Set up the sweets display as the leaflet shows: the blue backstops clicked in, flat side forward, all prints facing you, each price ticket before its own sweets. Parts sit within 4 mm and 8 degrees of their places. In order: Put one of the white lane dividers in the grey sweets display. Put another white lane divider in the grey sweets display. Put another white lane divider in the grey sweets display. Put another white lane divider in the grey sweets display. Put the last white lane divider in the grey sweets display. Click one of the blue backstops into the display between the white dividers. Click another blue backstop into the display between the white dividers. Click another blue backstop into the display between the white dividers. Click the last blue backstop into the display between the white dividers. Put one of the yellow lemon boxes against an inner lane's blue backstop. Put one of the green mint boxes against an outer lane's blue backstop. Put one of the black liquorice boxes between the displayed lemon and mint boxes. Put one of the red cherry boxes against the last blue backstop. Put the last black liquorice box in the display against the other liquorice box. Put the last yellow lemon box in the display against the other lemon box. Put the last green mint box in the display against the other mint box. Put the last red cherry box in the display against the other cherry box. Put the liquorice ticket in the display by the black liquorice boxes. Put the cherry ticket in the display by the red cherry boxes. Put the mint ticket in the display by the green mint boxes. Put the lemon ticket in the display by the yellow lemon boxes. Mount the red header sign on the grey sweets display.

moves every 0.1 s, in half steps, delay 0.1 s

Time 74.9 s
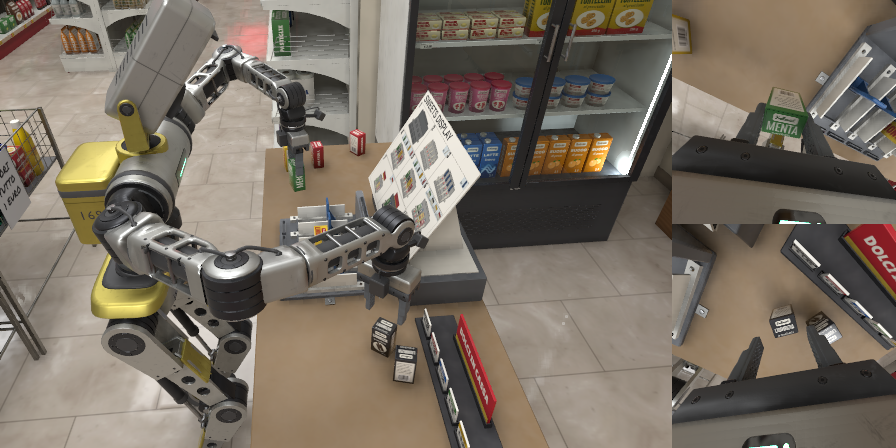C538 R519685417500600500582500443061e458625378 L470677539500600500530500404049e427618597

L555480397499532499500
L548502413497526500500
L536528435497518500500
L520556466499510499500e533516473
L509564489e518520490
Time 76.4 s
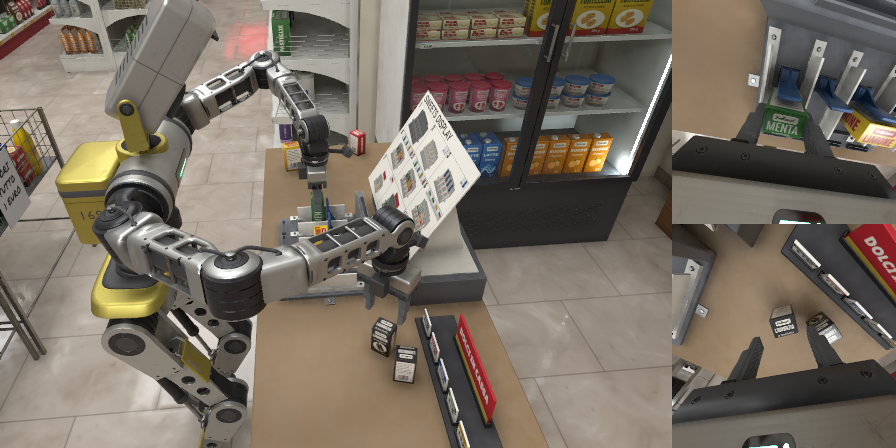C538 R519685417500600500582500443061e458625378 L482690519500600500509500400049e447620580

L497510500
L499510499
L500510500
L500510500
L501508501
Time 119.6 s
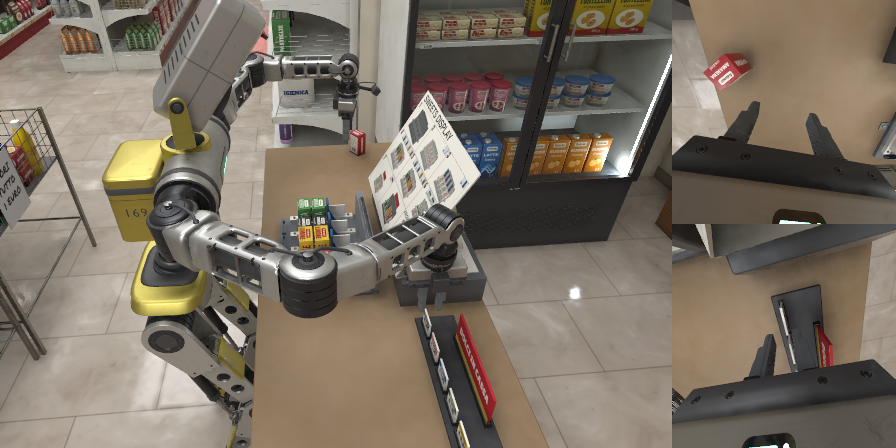C538 R543691426500600500600500509024e485630383 L505683611499600499506499400066e434631607

L535508590503414497500
L530508572501430499500
L521506551501452499500
L516504529501472499500
L509502510503488500500
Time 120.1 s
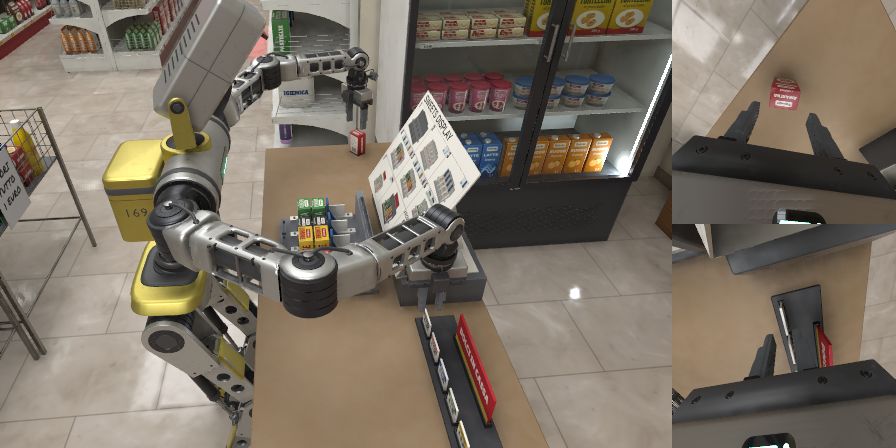C538 R543691426500600500600500509024e485630383 L512685629500600499561499421066e444631604

L504500502
hold
hold
L501514499
L503530497499498499500
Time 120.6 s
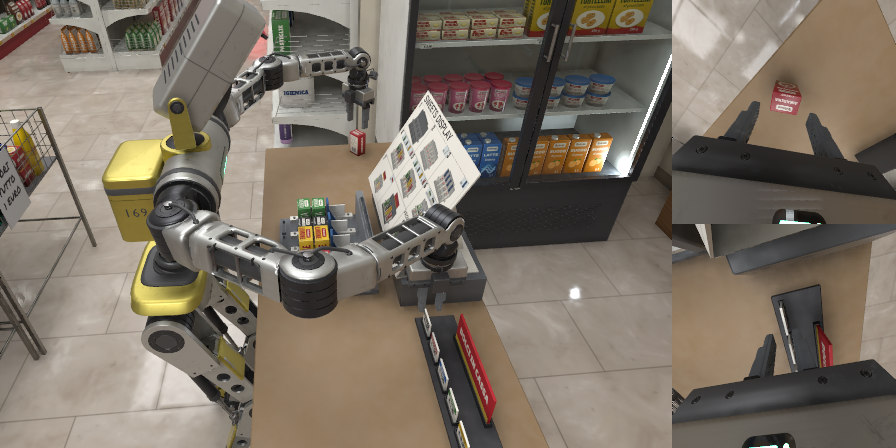C538 R543691426500600500600500509024e485630383 L512686629500600500561500421066e445631603

L503550497
L501558499e504510499
L500548500e504506499
L501526501e501506499
L500514500e500506500
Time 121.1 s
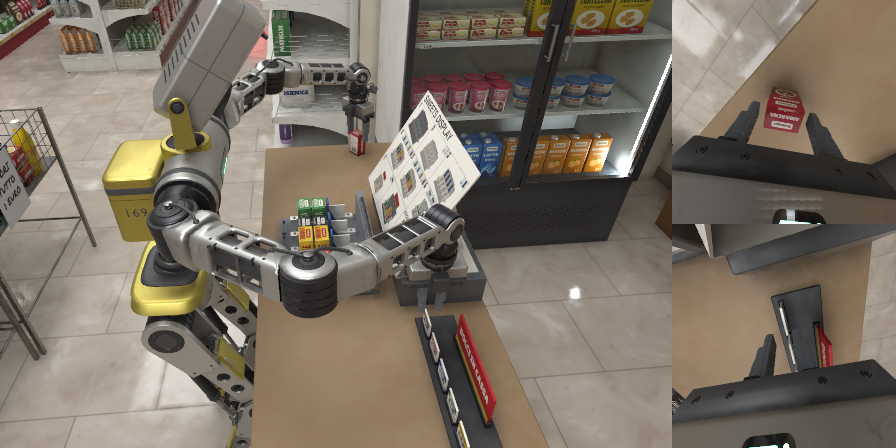C538 R543691426500600500600500509024e485630383 L513698629500600500562500422066e446634603

L500506500500500500473e500504500
hold
hold
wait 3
L500496500
L500482497500502500500
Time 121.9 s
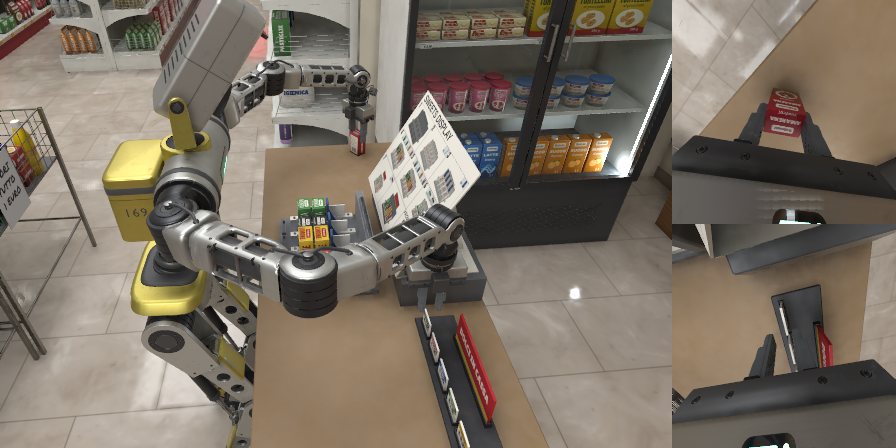C538 R543691426500600500600500509024e485630383 L513699629500600500562500421045e446635603

L498466489500508500500
L491452457500528500500
L483444424500550500500
L477452400500564500500
L475464385499572501500
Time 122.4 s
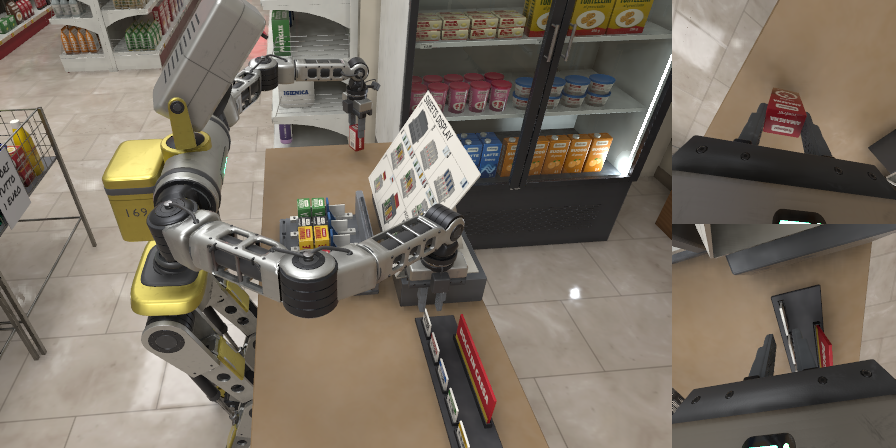C538 R543691426500600500600500509024e485630383 L510688617501600500538500408045e437631606

L475472380500578503500
L474476378499580501500
L472478377499580501500
L472478377499580501500e512486495
L474476378499580501500e522482491
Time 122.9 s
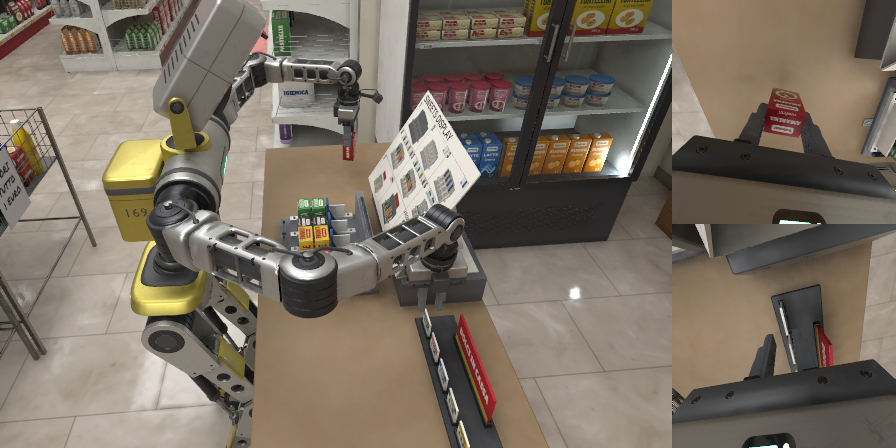C538 R543691426500600500600500509024e485630383 L503680584501600501466501406045e435629607

L474478378499580501500e532484487
L472478377499580501500e541480482
L472478377499578501500
L472478377499578501500
L472478377499580501500
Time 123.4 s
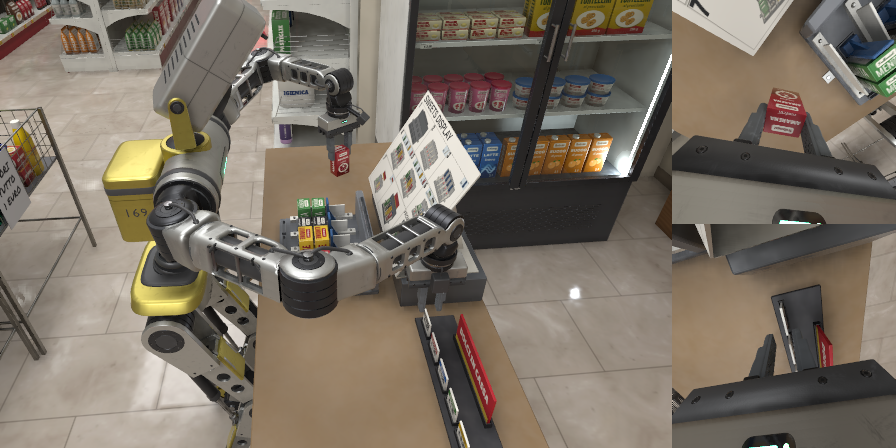C538 R543691426500600500600500509024e485630383 L495674551501600501411501455045e447624601

L474478378499580501500
L475478377499580501500e575468437
L474478375499580501500e576466426
L472476377499578501500e574470417
L474478378499578501500
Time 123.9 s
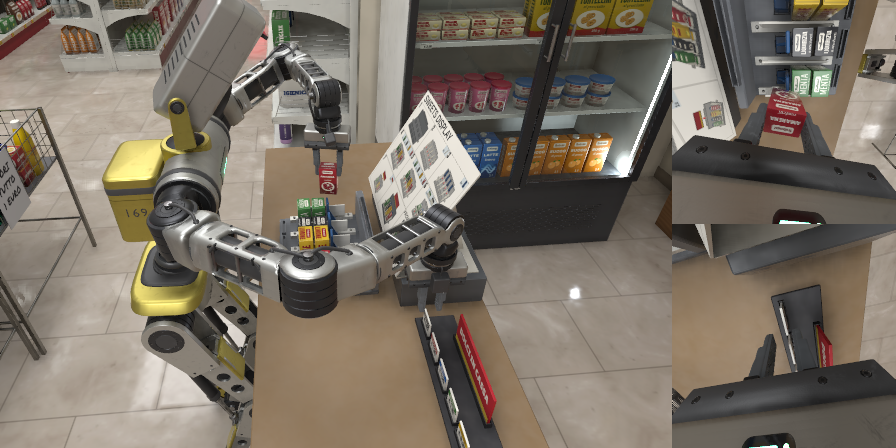C538 R543691426500600500600500509024e485630383 L487667514500600500407500536045e467615583

L474478378500578500500
L474478378500578500500
L474478378499578501500
L474486381499578501500e536492384
L475496385497574500500e524496387
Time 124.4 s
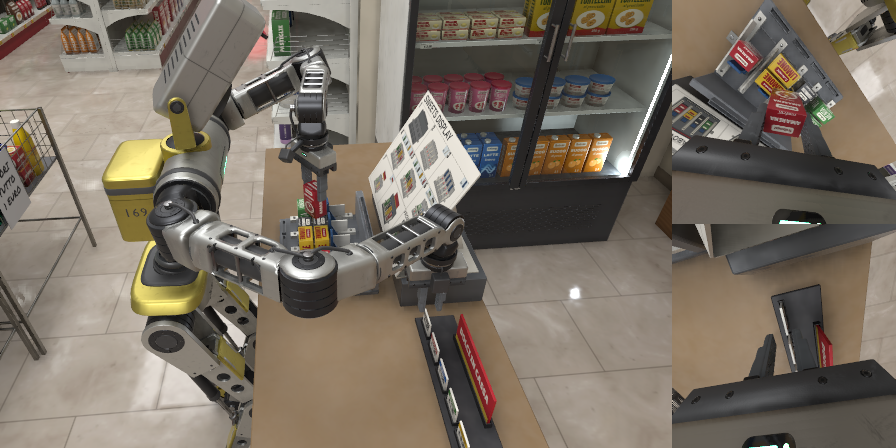C538 R543691426500600500600500509024e485630383 L480662484500600501450499587045e482612552

L479514405497560500500
L487536431499544499500
L495570464499524499500
L499594490
L501596501
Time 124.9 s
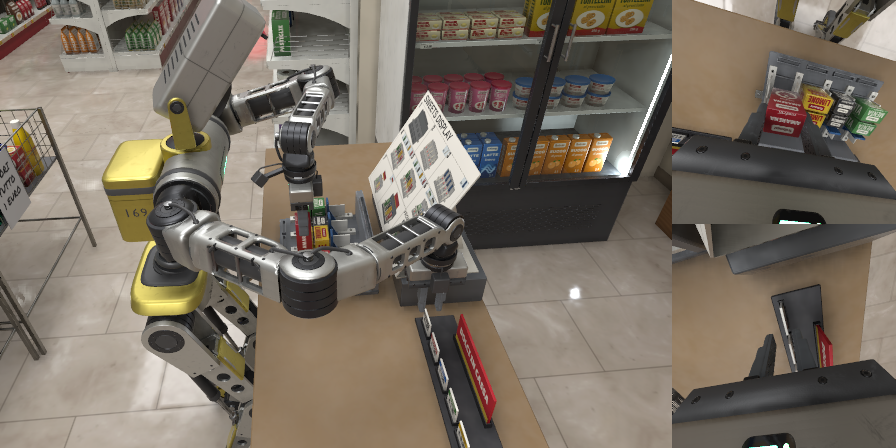C538 R543691426500600500600500509024e485630383 L476676465500600500491500600045e486619536

L501582501500500500500
L500558500
L500536500
L499516501
L500504500
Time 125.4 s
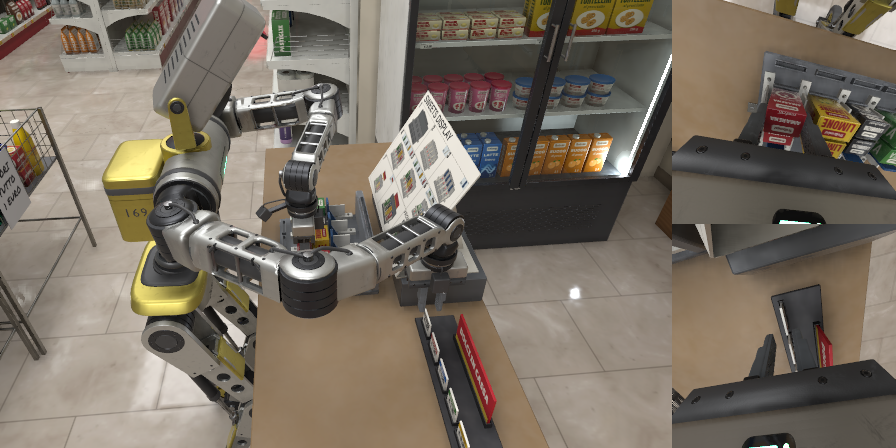C538 R543691426500600500600500509024e485630383 L476690465500600500491500600045e487626536

hold
hold
hold
L504500502
L508502503
L508506503
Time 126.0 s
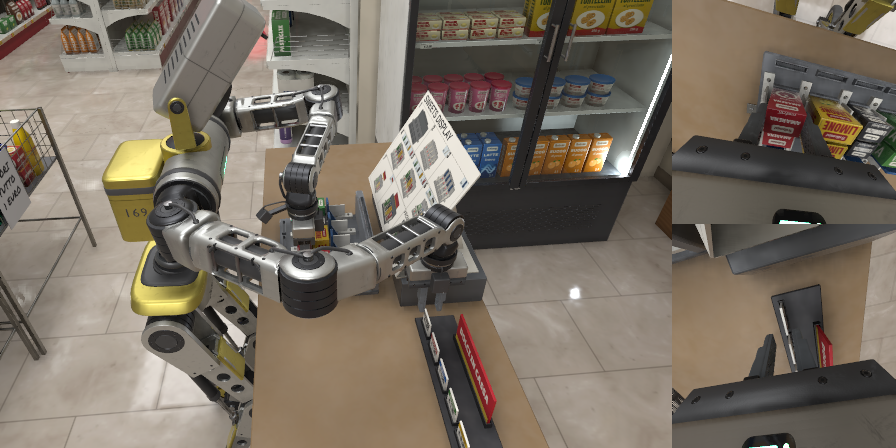C538 R543691426500600500600500509024e485630383 L477690465500600500491500600045e487627536

L503508500
L500510500
L499510501
L499510501
L500510500
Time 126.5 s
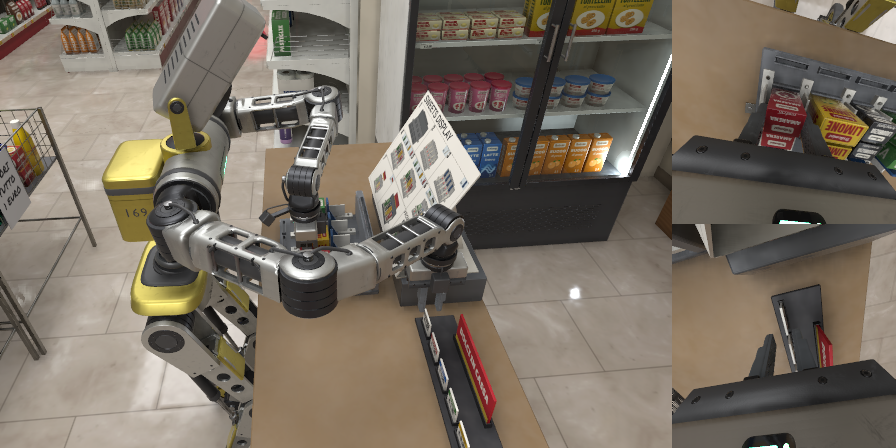C538 R543691426500600500600500509024e485630383 L477693466500600500491500600045e487628536

L499510499
L499508499
L500508500
L500510500
hold
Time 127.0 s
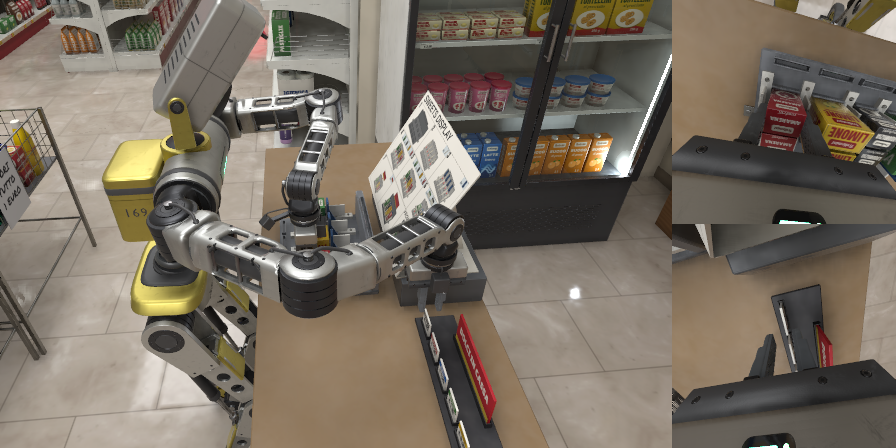C538 R543691426500600500600500509024e485630383 L477695465500600500491500600045e487629536

hold
L500500500
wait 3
L500500500500500500510
L500500500500500500508
hold
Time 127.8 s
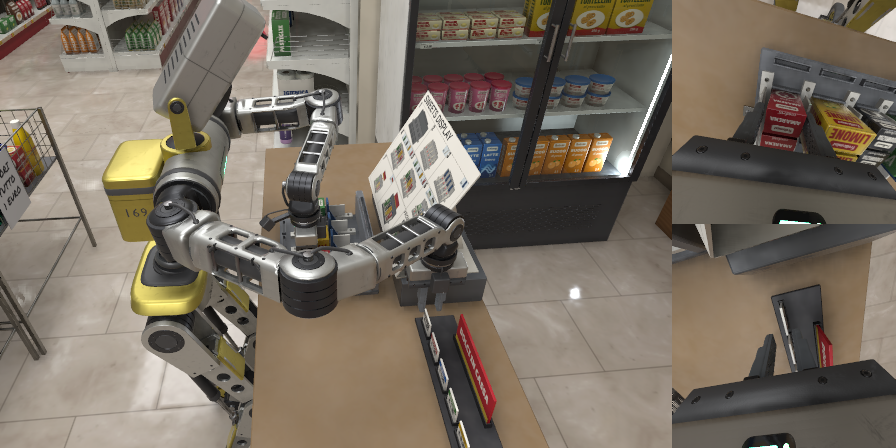C538 R543691426500600500600500509024e485630383 L477695465500600500491500600053e487629536

hold
R501504499 L500496500
R503518497 L499482501
R503534497500502500500 L499460501
R501552499 L500432500
R501558499 L498420513500498500500
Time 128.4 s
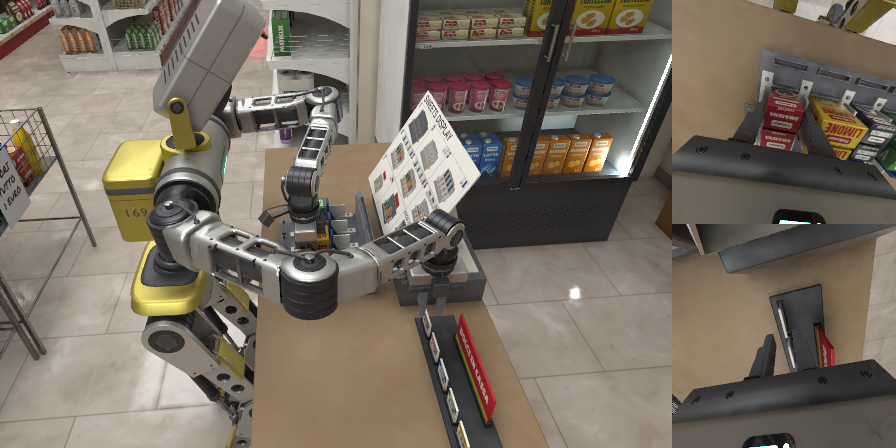C538 R543696426500600500600500508024e485634384 L477689466500600500491500600053e487625537

R500544497 L496430544500496500500
R500526500500500497476 L493450576500494500500
L490472603500490500500
R500502500500500500500 L488490621501488501500
R500500500 L488498627501488501500
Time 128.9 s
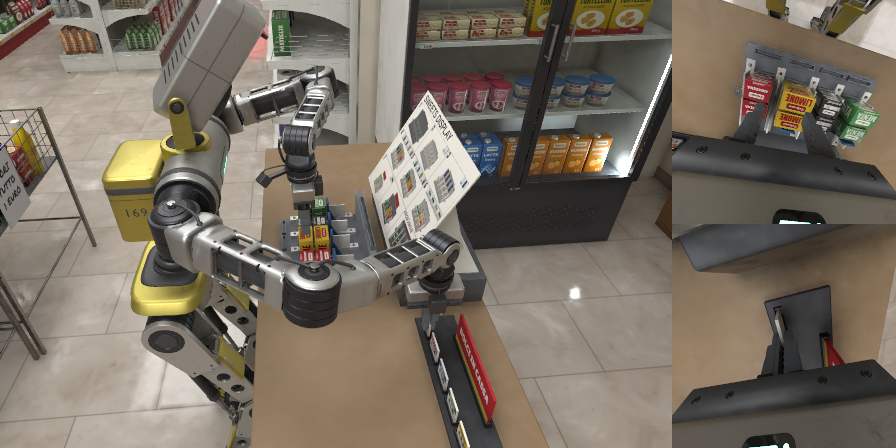C538 R543705425501600500600499508003e485636384 L475675484501600500485500599053e482620560

L488502627501488501500e440508630
L488506630501488501500e421512628
R500496500 L488506630501488501500
R500480500 L488504630501490501500
R500456500 L488504627501490501500
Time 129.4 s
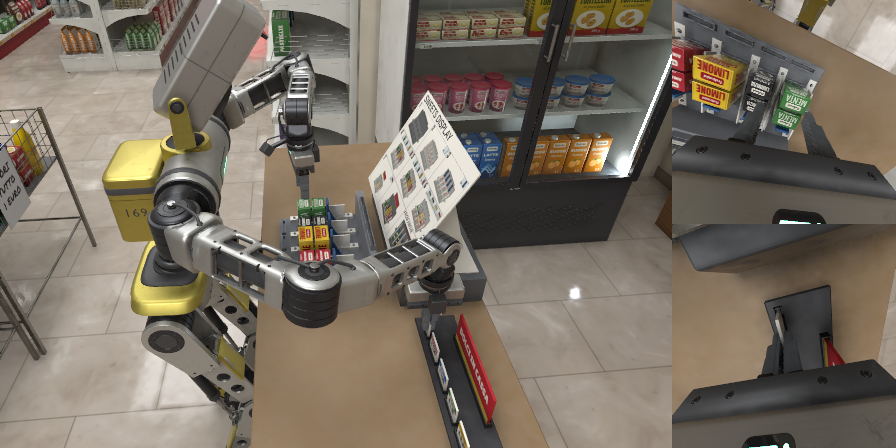C538 R543703425501600500600499508003e485636384 L472675523500600499473501596053e458625594

R500424500 L486506628501488501500
R499402501 L488506630501488501500
R494400503 L488504630501488499500
R483412508 L489504628501488499500
R455434522e485462489 L491504630501488501500
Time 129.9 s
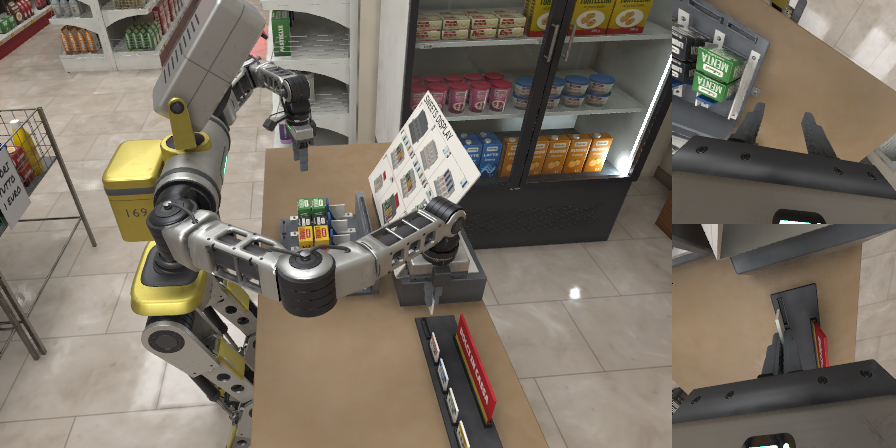C538 R542681426501600500600499508003e483627383 L469676555501600499463501593053e420634610

R429456537e481472482 L489506625501490501500
R407478552e483486481 L489506610503490500500
R396496558 L493504587503492500500
R395504565 L495502561501494501500
R397506571 L498502537
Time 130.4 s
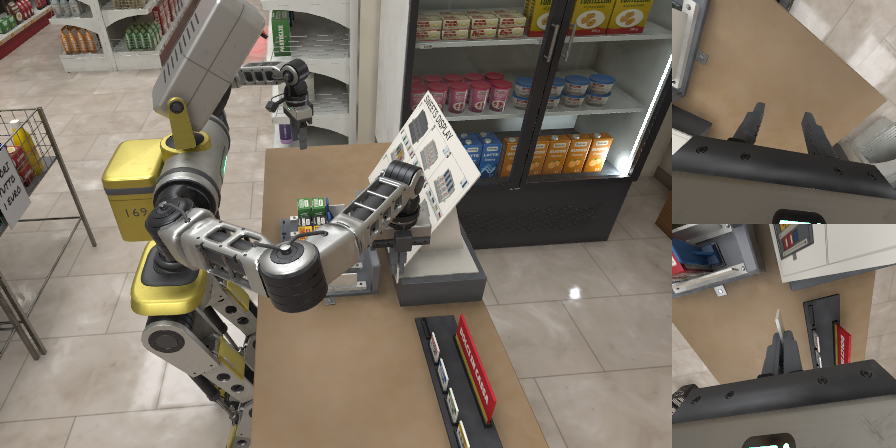C538 R520673439502600500600498508003e479622379 L466677583500600499455501589053e400637609

R400506577
R404508581e524482538
R408508586501498501500 L500500500
R410506589
R410506592
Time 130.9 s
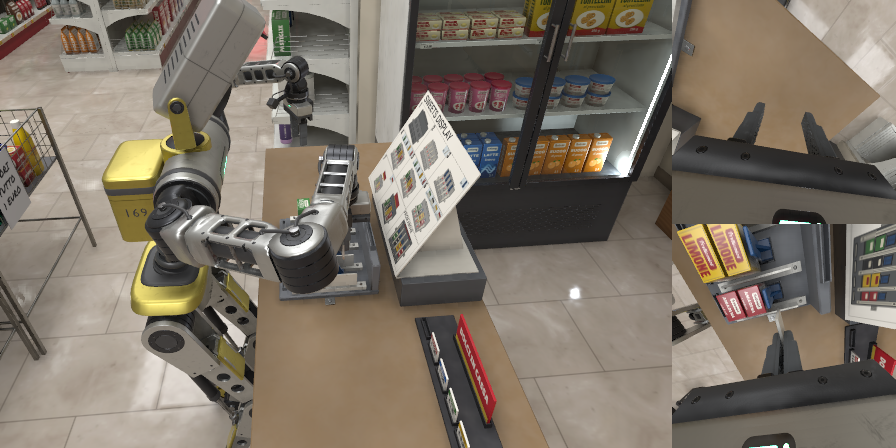C538 R493675460501600500600499509003e487617391 L466677586500600500455500589053e399637609

R412508593
R415508593e530478611
R417512593e521480619
R420520591e512490621
R428532581e506502614
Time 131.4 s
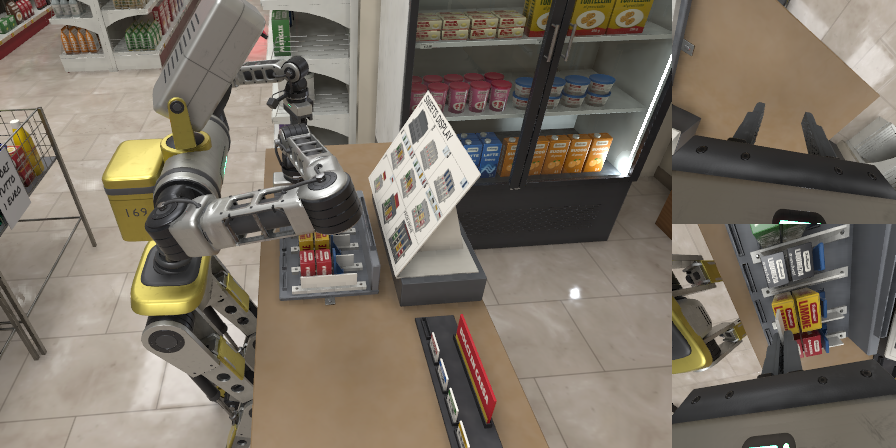C538 R468678488501600499600499509003e494612422 L466677586500600500455500589053e399637609

R449550560501498501500e503516587 Le500506500
R471566537
R488576516
R498572504
R500552500
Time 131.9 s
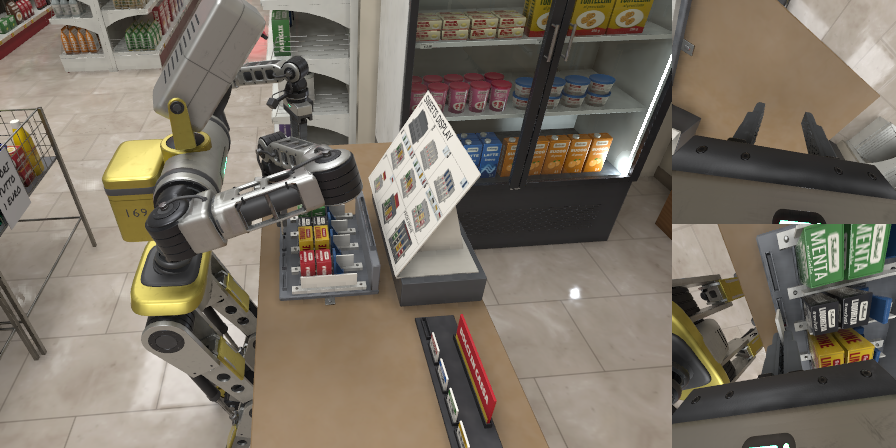C538 R460694497501600499600500509003e495620438 L466677586500600500455500589053e400638609

R500532500
hold
hold
hold
R500500500
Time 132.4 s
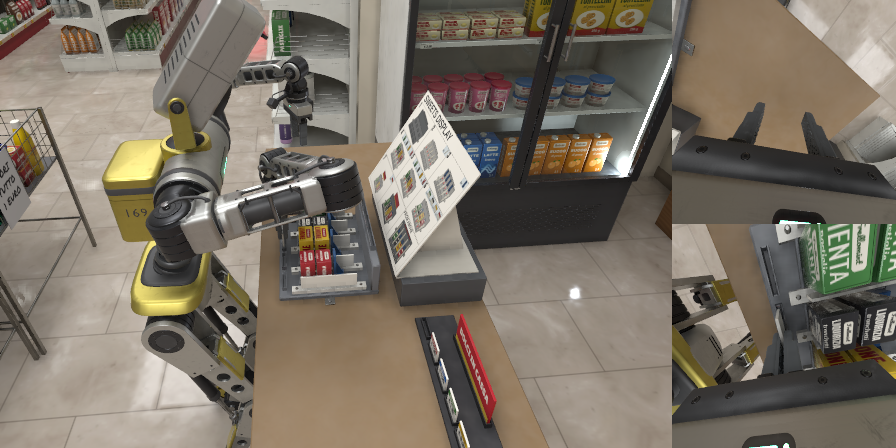C538 R460700497501600500600499509003e495622438 L466677586500600500455500589053e400638609

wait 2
R501502501
R501506501
R501510501
R500510500
R500510500
R500512500
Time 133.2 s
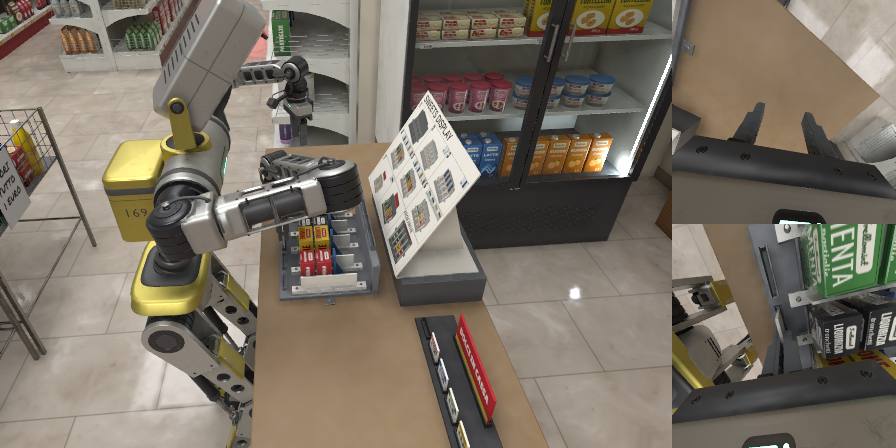C538 R460702497501600500600499509003e495624439 L466677586500600500455500589053e400638609

R500512500
R500508500
hold
hold
R500500500
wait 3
R500500500500500500513
hold
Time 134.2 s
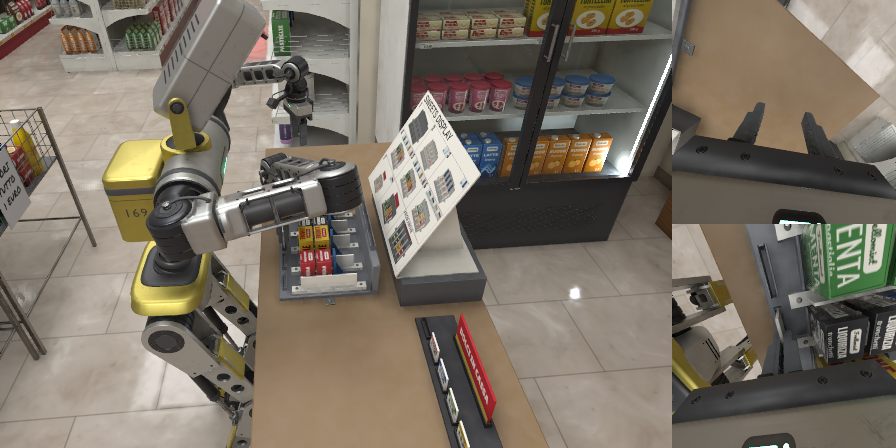C538 R460703497501600500600499509004e495624439 L466677586500600500455500589053e400638609

hold
hold
R500498500
R500486500
R500466500
R500436500
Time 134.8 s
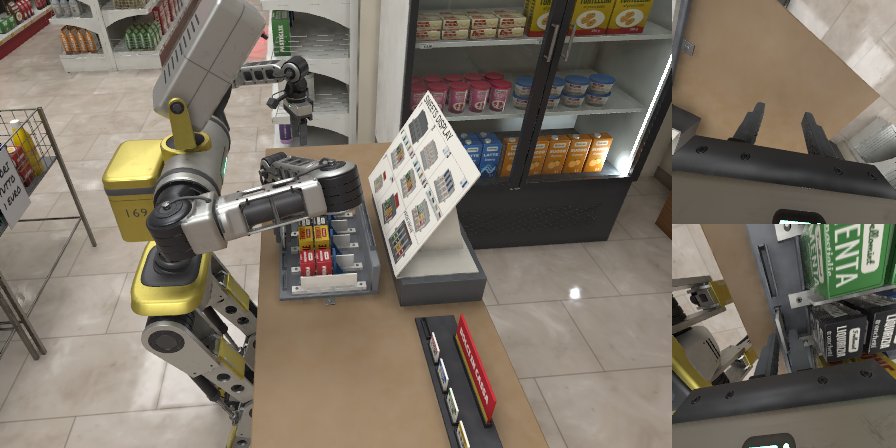C538 R460701497501600500600499509016e495622438 L466677586500600500455500589053e400638609

R501412499500500500508
R506412492
R514426479497500500500
R535452452
R556476425494502500500
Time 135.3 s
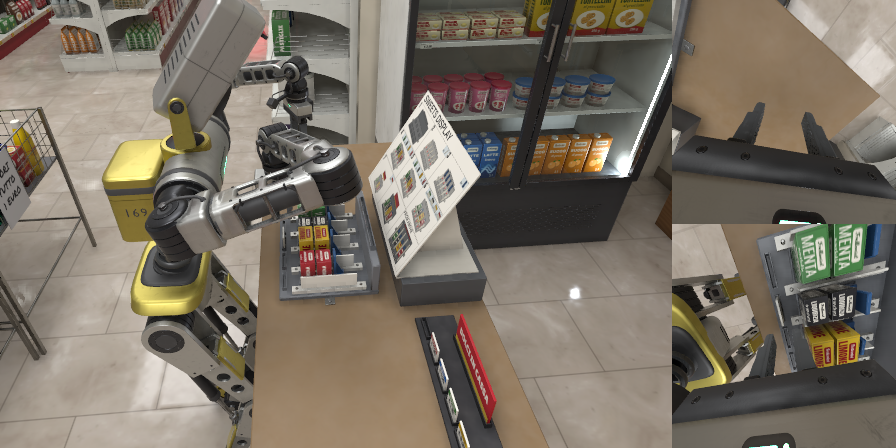C538 R462680494501600499600499509024e494613428 L466677586500600500455500589053e400638609

R568496409493502501500
R574508403492500500500
R576514402492500500500
R574518400493500498500e473518398
R577518401493500498500e465514405
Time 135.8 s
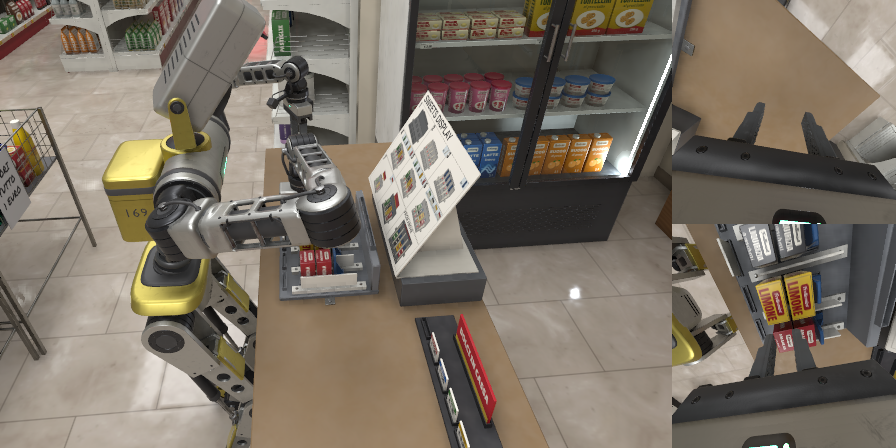C538 R482680468501600494600500509024e490617398 L466677586500600500455500589053e399638609

R580516404492500500500
R583518407492500500500
R584518408493500498500
R587516411493500498500
R589516414493500498500
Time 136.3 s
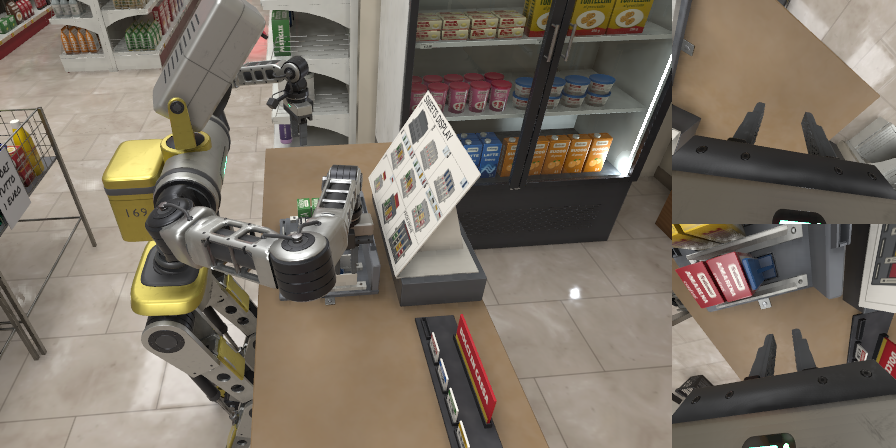C538 R504685442501599488600500509024e480623380 L466677586500600500455500589053e399638609

R595516417493500498500
R598514420493500498500
R599514424493500498500e505504506
R597514428493500498500e513504515
R588510439494500497500e517506519
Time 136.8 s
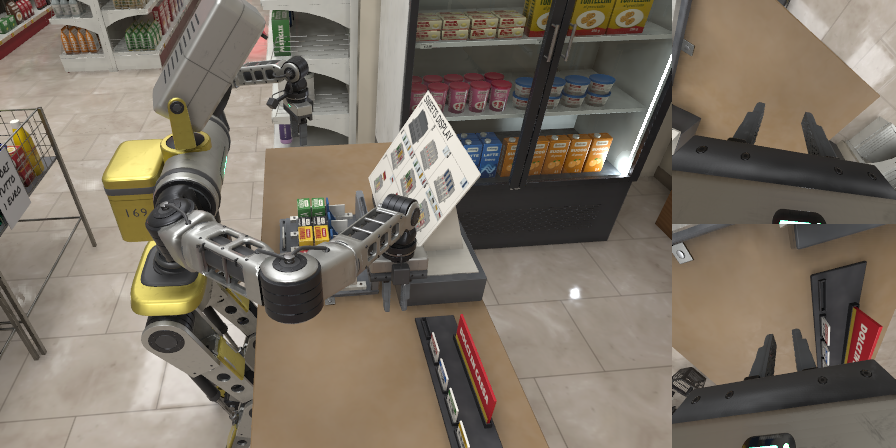C538 R530689420501598482600501508024e480626378 L466677586500600500455500589053e400638609

R573508453
R551506470497500497500
R532504485
R516502494
hold
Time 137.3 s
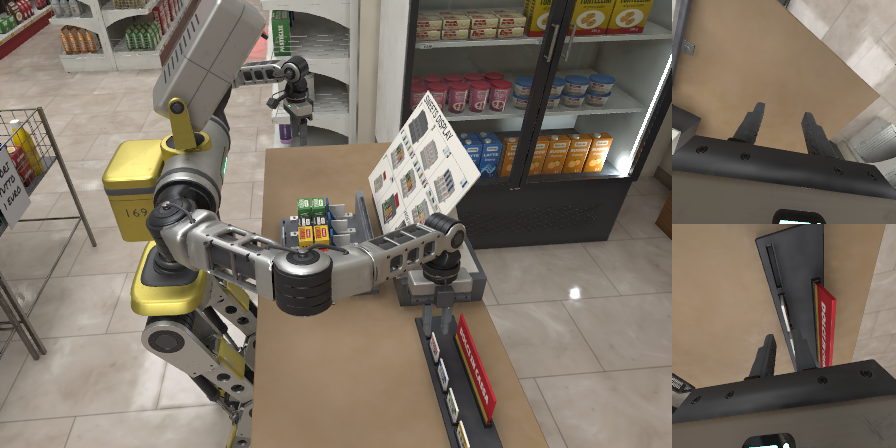C538 R544691410502598480600500508024e483628382 L466677586500600500455500589053e400638609

hold
hold
hold
R503514500
R503530500
R501548501499502501500
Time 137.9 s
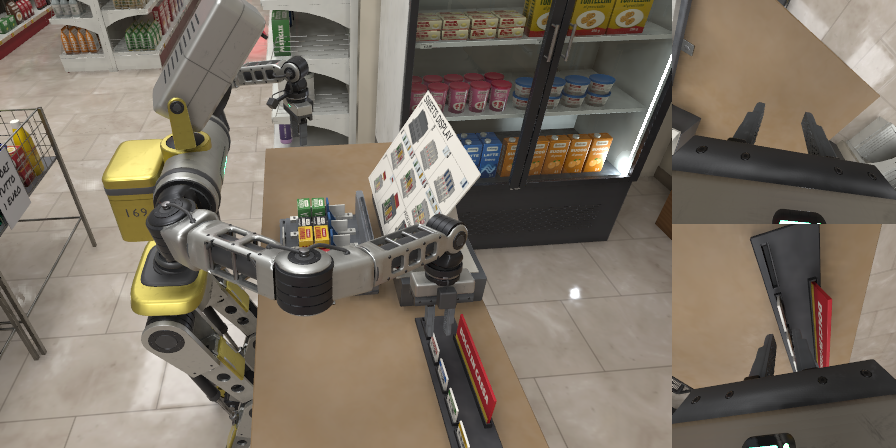C538 R545693410502598480600499508024e484629382 L466677586500600500455500589053e400638609

R500558500
R500548500
R500530500500500500476
R501514501
R500504500
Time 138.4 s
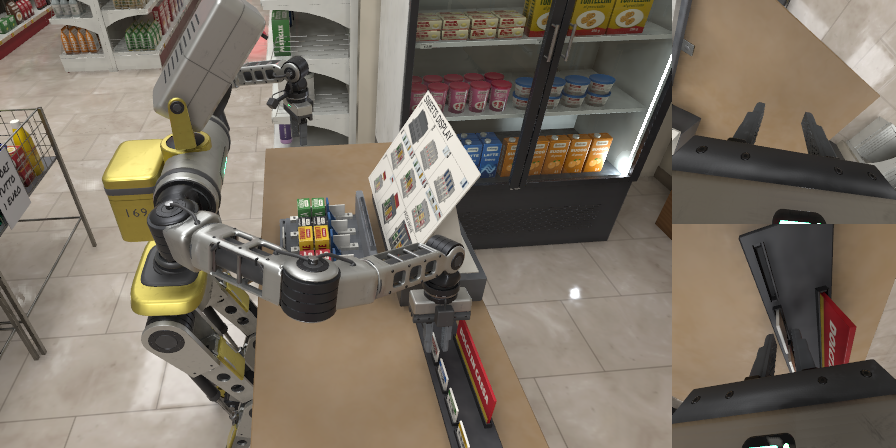C538 R545704410501598479600500507003e485633384 L466677586500600500455500589053e400638609

hold
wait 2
R500500500
R500486500
R500466500
R496440504
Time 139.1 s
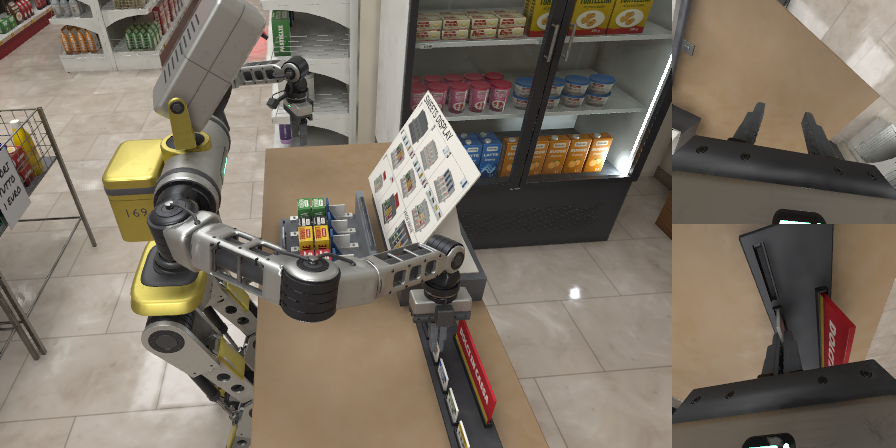C538 R545699410502598479600500508003e485632383 L466677586500600500455500589053e400638609

R485426508
R460432525
R431446543500500500500e478468479
R411462556e478474479
R399476564e484482485
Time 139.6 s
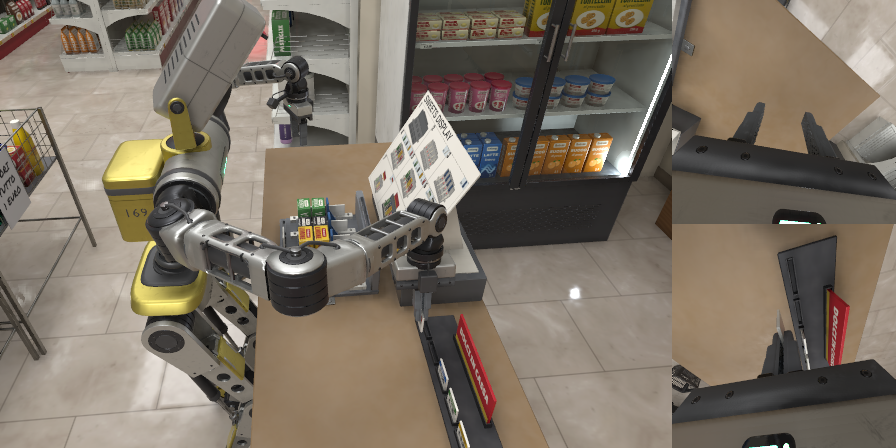C538 R528684420503598479600499508003e480624378 L466677586500600500455500589053e400638609

R396484567e490484492
R395488565e497488500
R393490567501498501500e505486512
R395490568e512482522
R395490568
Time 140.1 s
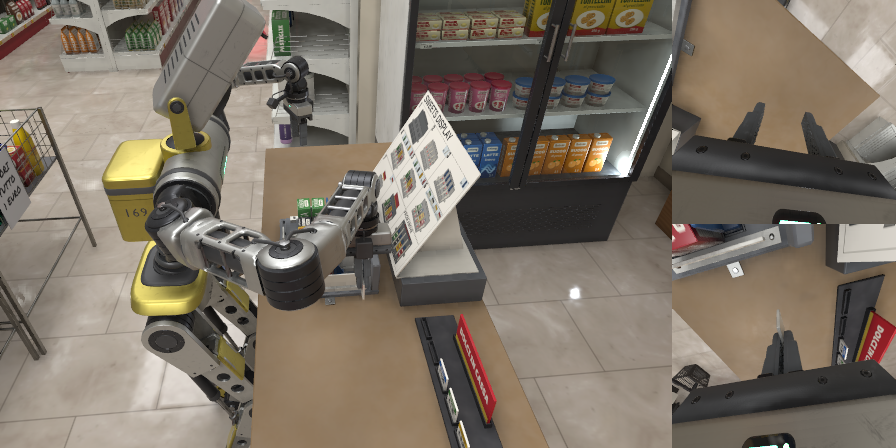C538 R499680439503598479600499509003e480619380 L466677586500600500455500589053e400638609

R395490568
R395490568
R395494568
R398504566e534472588
R406516560
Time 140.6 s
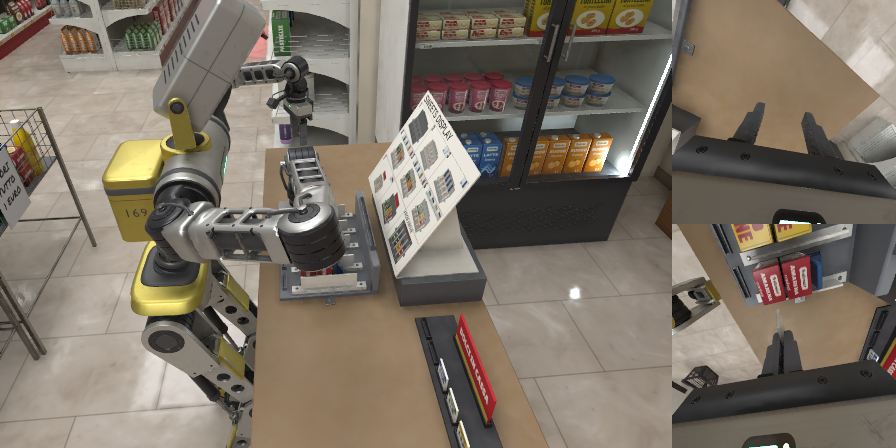C538 R474679455503598479600499509003e488613397 L466677586500600500455500589053e400638609

R430536545
R456556529
R479570516
R494574505
R499558501
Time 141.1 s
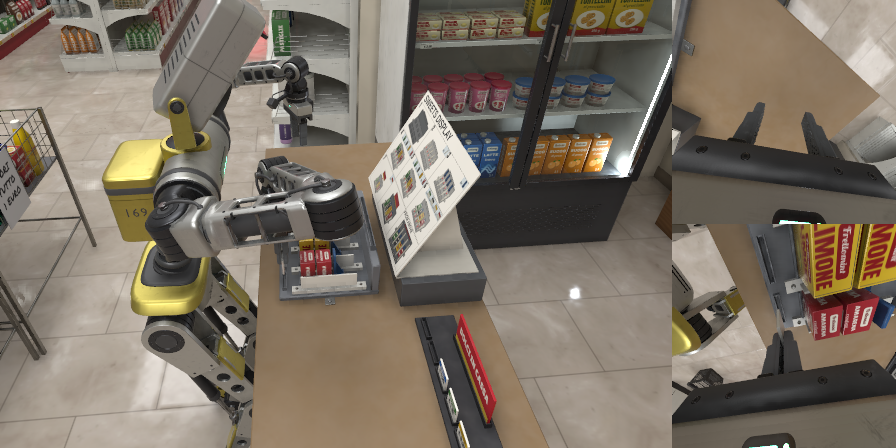C538 R463694462502598479600500509003e495619413 L466677586500600500455500589053e400638609

R500534500
R500516500
hold
hold
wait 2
R499502501
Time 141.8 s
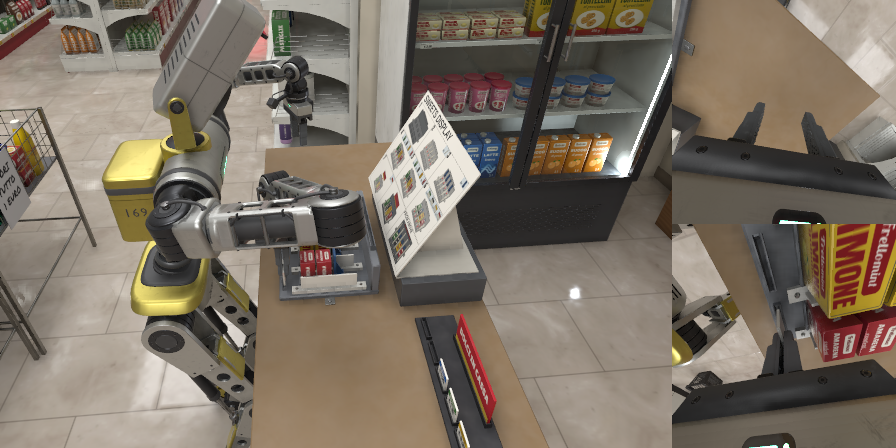C538 R463699462502598480600500509003e495622413 L466677586500600500455500589053e400638609

R499504501
R500506500
R500508500
R500510500
R500510500
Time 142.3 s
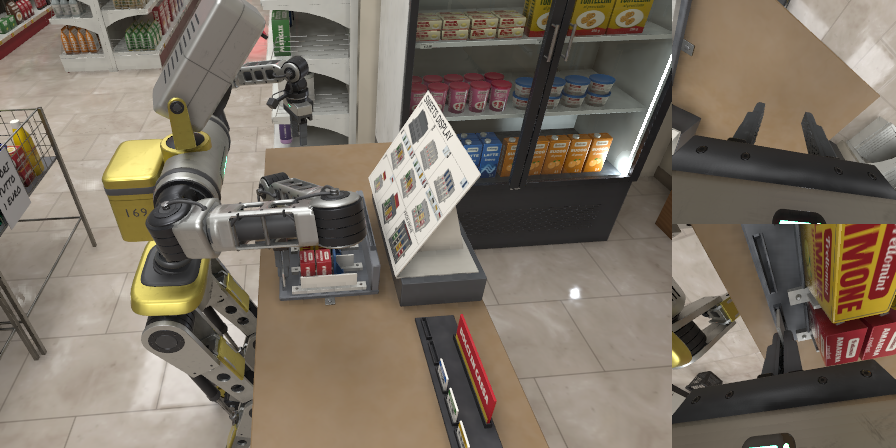C538 R463701462502598479600500509003e496624414 L466677586500600500455500589053e400638609

R500508500
R500508500
R500508500
R500506500
hold
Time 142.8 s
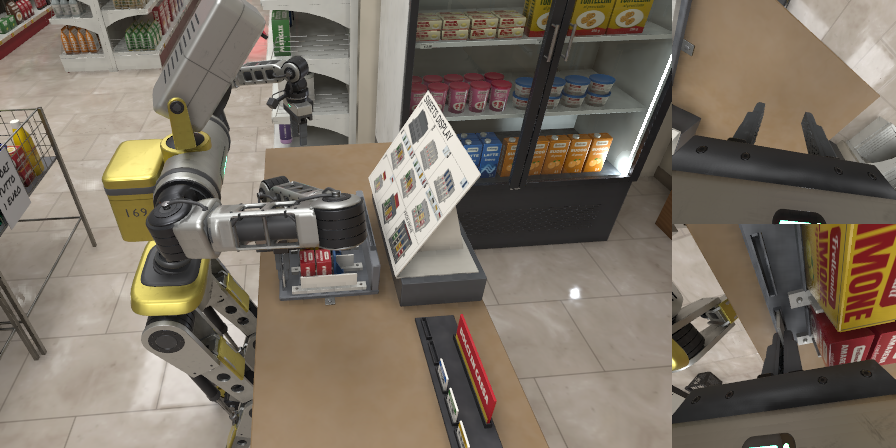C538 R463703462502598479600499509003e496625415 L466677586500600500455500589053e400638609

hold
R500500500
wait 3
R500500500500500500513
hold
hold
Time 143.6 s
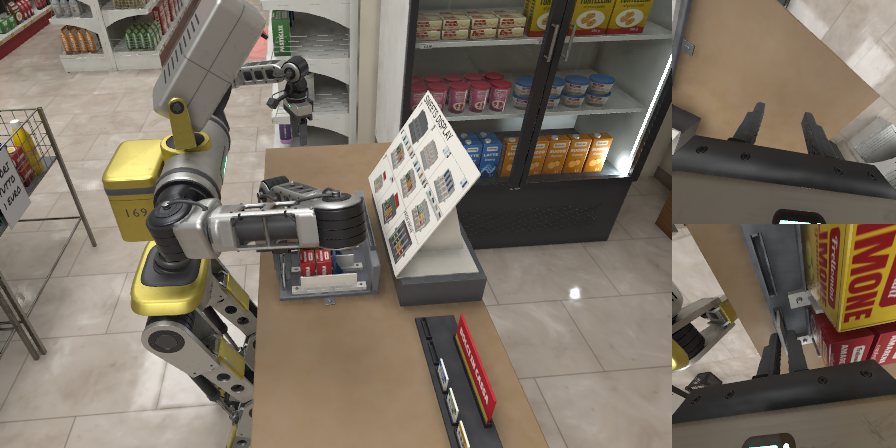C538 R463703462502598480600499509016e496625415 L466677586500600500455500589053e400638609

hold
R500494500
R500480500
R500460500
R501432499
R511422488500500500508
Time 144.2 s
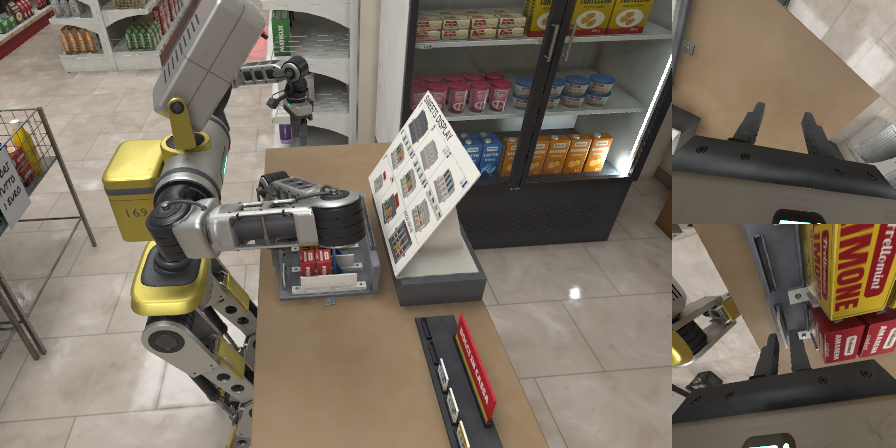C538 R463696462502598480600500509016e495619412 L466677586500600500455500589053e400638609

R531436466501500501500
R555456445504500502500 L500500500
R575478425506500500500
R585496412504500499500
R590506408504500502500e431528390
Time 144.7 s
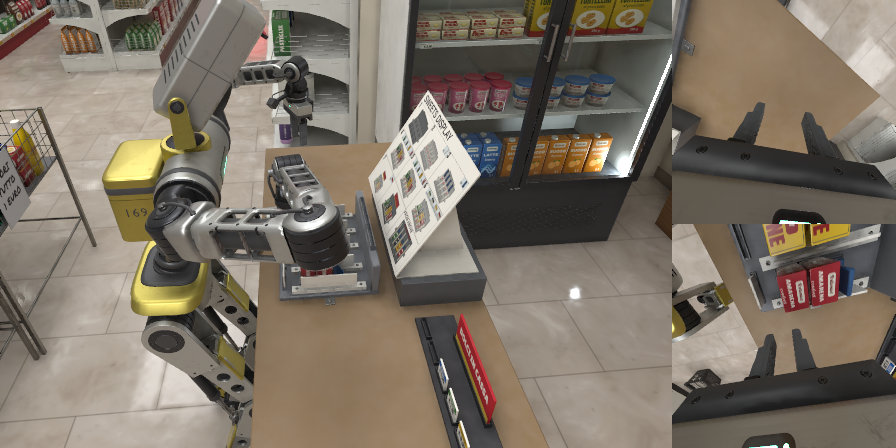C538 R477683448502599484600500509024e482619383 L466677586500600500455500589053e399638609

R591510410504500502500
R591510410504500499500
R591512410504500499500
R591512407504500499500
R591512407506500500500
